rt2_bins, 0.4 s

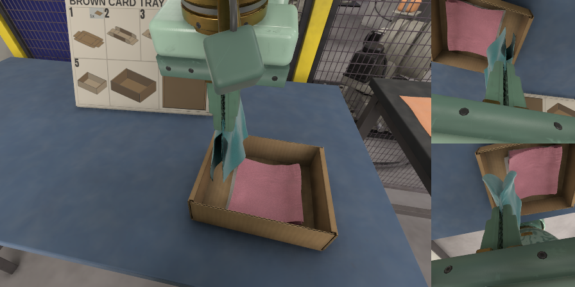R 559 52 219, -16 0 -99, 1 -100 0, 3. L 461 50 215, 18 0 -98, -1 100 0, 3. Base. Head 12 44. Camera 255 17 374, 70 15 -70, 21 -98 0

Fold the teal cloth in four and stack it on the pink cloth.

0 128 128 128 128 128 128 255 128 128 128 128 128 128 255 128 128 128 128 128
